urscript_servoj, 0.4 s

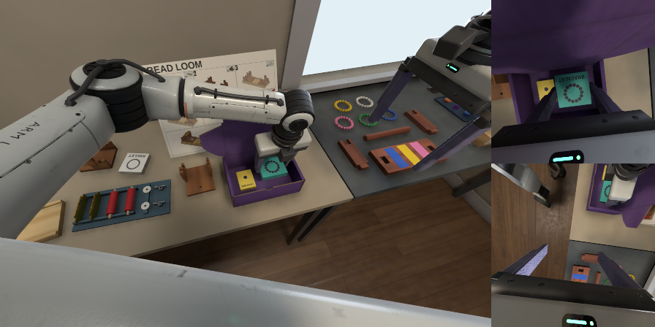R joints 114 52 -104 101 106 -93 -65, 456 -261 1062, 0 0 -100, 92 39 0, 128. L joints 83 4 -99 80 73 -82 102, 491 -20 866, 19 8 -98, 39 -92 0, 79. Torso joints 395. Base. Head 8 55. Camera 142 11 1353, 57 8 -82, 15 -99 0
servoj([1.9967, 0.8990, -1.8066, 1.7657, 1.8456, -1.6201, -1.1258]) # right
rq_move(0) # right
servoj([1.4472, 0.0641, -1.7358, 1.3954, 1.2703, -1.4240, 1.7879]) # left
rq_move(97) # left
set_torso([0.395])
set_base([0.000, 0.000, 0.0000])
set_head([0.1460, 0.9525])

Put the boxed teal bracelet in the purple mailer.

servoj([1.3695, 0.0446, -1.7739, 1.3391, 1.2062, -1.3644, 1.7836]) # left
rq_move(67) # left
